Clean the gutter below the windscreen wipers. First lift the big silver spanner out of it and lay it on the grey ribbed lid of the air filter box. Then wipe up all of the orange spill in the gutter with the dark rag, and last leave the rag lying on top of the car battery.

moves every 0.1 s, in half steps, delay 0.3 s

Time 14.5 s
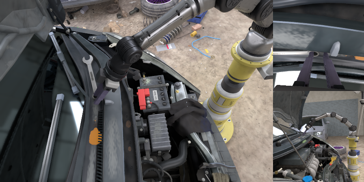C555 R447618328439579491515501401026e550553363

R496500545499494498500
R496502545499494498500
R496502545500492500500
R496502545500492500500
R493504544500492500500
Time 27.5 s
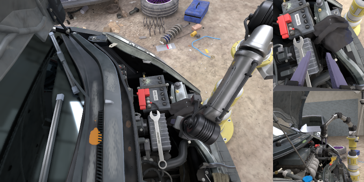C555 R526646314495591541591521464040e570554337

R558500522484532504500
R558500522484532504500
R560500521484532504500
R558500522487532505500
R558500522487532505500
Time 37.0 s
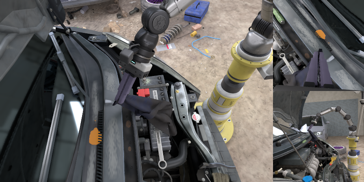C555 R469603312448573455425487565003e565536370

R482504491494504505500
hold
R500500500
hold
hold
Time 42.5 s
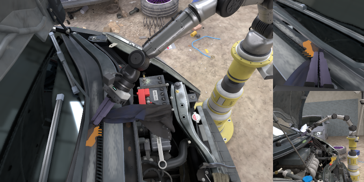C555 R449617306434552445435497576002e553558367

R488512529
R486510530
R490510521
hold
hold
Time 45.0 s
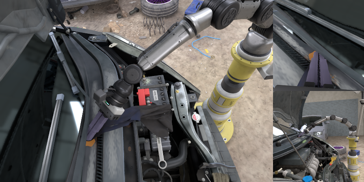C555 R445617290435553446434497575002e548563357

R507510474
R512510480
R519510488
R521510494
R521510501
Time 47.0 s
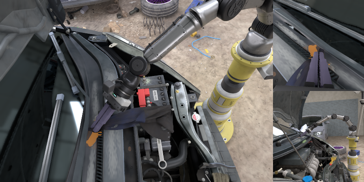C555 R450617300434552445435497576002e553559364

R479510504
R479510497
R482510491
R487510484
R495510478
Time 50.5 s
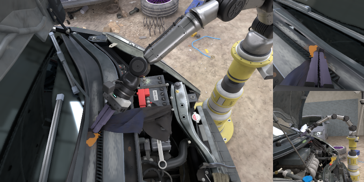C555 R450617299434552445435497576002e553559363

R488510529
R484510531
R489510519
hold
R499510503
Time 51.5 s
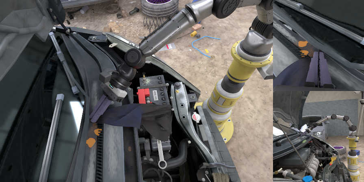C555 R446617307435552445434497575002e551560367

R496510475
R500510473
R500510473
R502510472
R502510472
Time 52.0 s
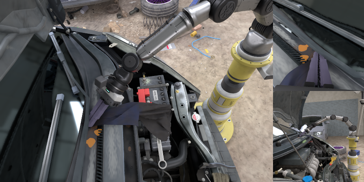C555 R444617302435552445435497576002e549561364

R502510470
R502510470
R503510467
R502510465
R501510470
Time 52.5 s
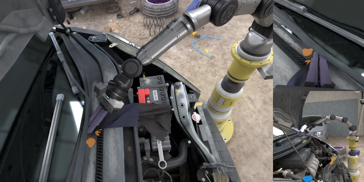C555 R445617297434552446435497576002e548562361

R501510470
R501510470
R501510470
R502510470
R503510471
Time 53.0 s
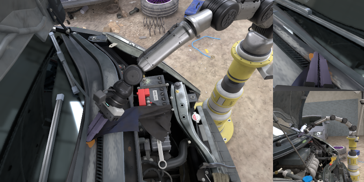C555 R445617290435553446435497576002e548563357

R509510478
R516510483
R520510487
R521510494
R518510504
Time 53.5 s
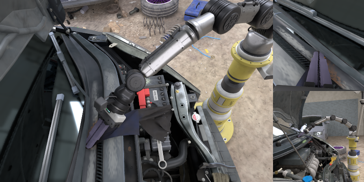C555 R447617286435553446435497576002e549563354

R513512512
R506512517
R501512520
R500512522
R500512522
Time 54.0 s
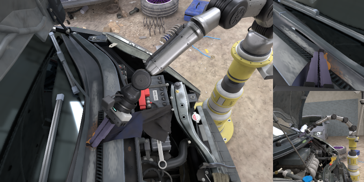C555 R451617288434552445435497576002e552560356

R500512522
R498512523
R499512525
R501512524
R500512522
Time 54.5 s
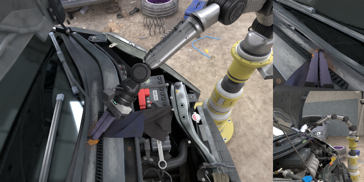C555 R450617294434552445435497576002e552560360

R500512522
R499512525
R499512525
R501510524
R501510524
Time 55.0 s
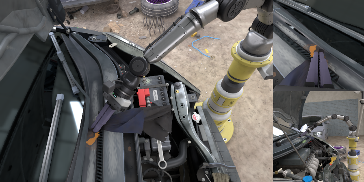C555 R450617300434552445435497576002e553560363

R497512526
R492512529
R488510529
R485510528
R488510520
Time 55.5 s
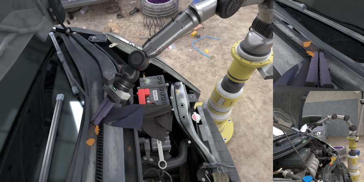C555 R449617306435552445434497575002e553560367

hold
hold
hold
R497510486
R494510470
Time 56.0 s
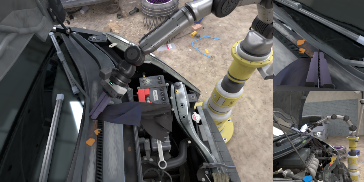C555 R446617310435552445434497575002e552560369

R493510461
R494510458
R495510460
R496510462
R499510467
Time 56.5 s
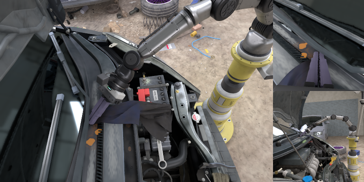C555 R445617303435552445435497576002e549561365

R501510470
R501510470
R502510470
R503510467
R501510470
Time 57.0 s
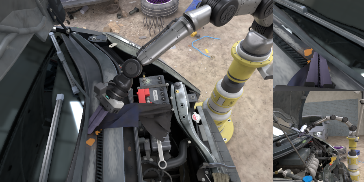C555 R445617296434552446435497576002e548562361

R501510470
R500510469
R502510470
R503510471
R509510478
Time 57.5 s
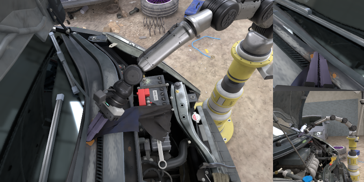C555 R445617290435553446435497576002e548563357

R516510483
R520510487
R521510494
R518510504
R513512512
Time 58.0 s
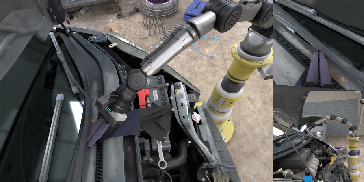C555 R448617286434552446435497576002e550562355

R506512517
R502510521
R500510522
R500512522
R500512522
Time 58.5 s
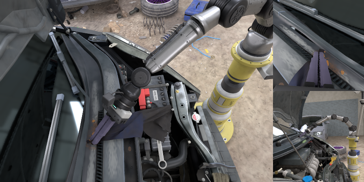C555 R451617291435552445435497576002e552560358

R500512522
R500510522
R498512523
R496512522
R492510520
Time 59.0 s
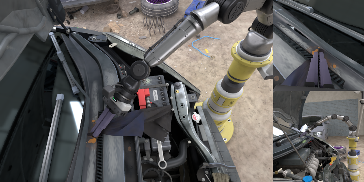C555 R450617296435552445434497575002e553560361

R487510514
R482510505
R479510497
R478510493
R486510485
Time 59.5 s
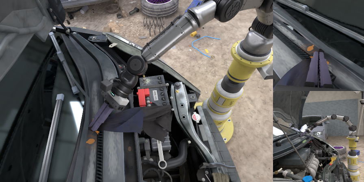C555 R447617300435552445434497575002e551561363

R494510479
R498510474
R500510473
R502510470
R501510470
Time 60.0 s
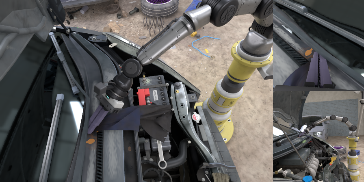C555 R445617297435553446435497576002e548562361

R501510470
R501510470
R501510470
R502510472
R508510476
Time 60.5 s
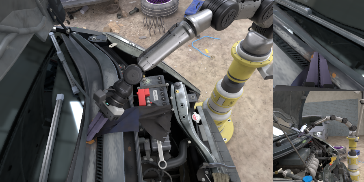C555 R445617290435553446435497576002e548563357

R514510479
R520510486
R521510492
R518510500
R515512508
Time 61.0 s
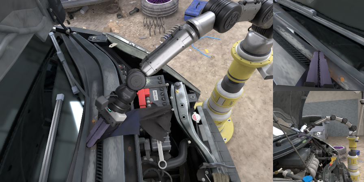C555 R448617287434552446435497576002e549562355

R510512515
R503510519
R500510522
R500512522
R500512522
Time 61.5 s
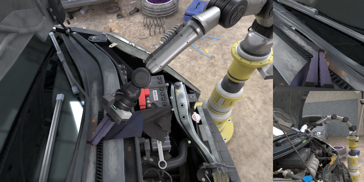C555 R451617289434552445435497576002e552560357

R500512522
R500512522
R500512522
R499512525
R497512526
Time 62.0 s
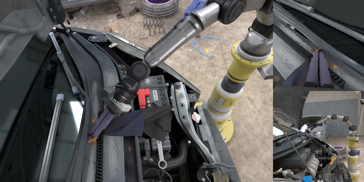C555 R450617295434552445435497576002e552560361

R495512530
R489510532
R486510534
R485510532
R492510520
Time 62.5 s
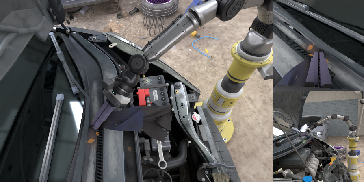C555 R448617303435552445434497575002e552560365

hold
hold
hold
R494510488
R488510472
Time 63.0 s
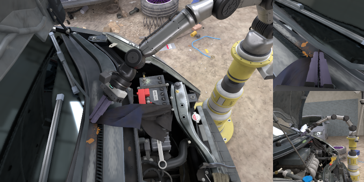C555 R447617307435552445434497575002e551561367

R487510466
R491510469
R496510471
R501510470
R501510470
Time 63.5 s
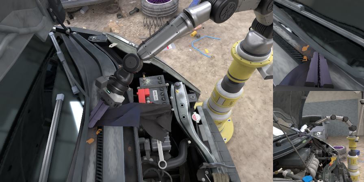C555 R444617301435552445435497576002e549562364

R501510470
R502510470
R502510465
R500510469
R501510470
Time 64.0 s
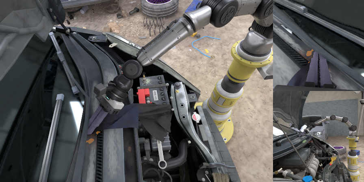C555 R445617295435552445435497576002e548563360

R502510470
R503510471
R509510478
R514510484
R520510487
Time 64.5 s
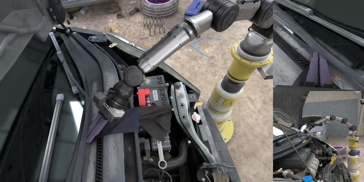C555 R445617289435553446435497576002e548564356

R521510494
R519510502
R514510511
R508510516
R503512519
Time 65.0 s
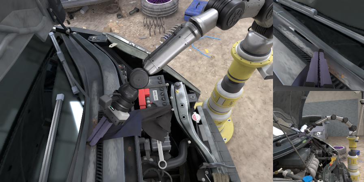C555 R450617288434552445435497576002e551561356

R500512522
R500510522
R500512522
R501512524
R501510524
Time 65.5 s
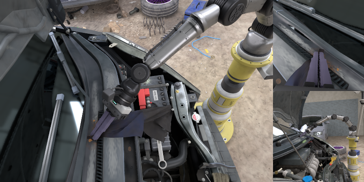C555 R450617293435552445435497576002e552560360

R500512522
R498512523
R496512522
R488512513
R482510505
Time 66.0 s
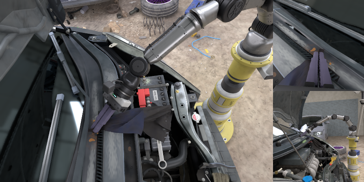C555 R450617300434552445435497576002e553560363

R478510500
R478510496
R486510489
R493510481
R496510475
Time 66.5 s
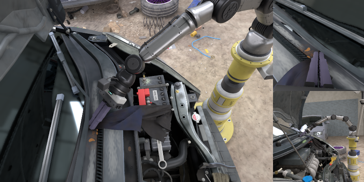C555 R445617301435552445434497575002e549562364

R498510474
R500510473
R501510470
R502510468
R501510470
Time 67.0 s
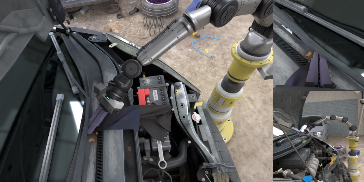C555 R445617296434552445435497576002e548563361

R501510470
R501510470
R507510474
R511510477
R516510483
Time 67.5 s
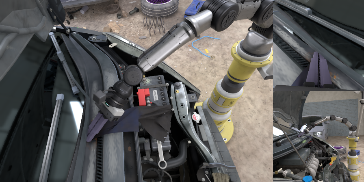C555 R445617290435553446434497575002e548564357

R520510490
R521510498
R520510503
R513510512
R506512517
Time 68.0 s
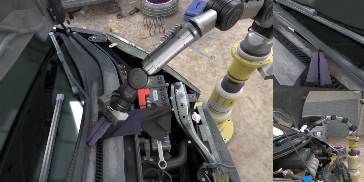C555 R450617288434552445435497576002e551561356

R501512520
R500512522
R500512522
R500512522
R501512524
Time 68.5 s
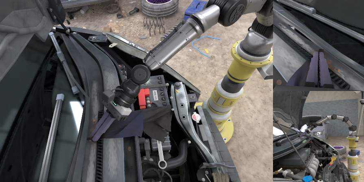C555 R450617293434552445435497576002e552561359

R501510524
R500512522
R498512523
R496512527
R490510530
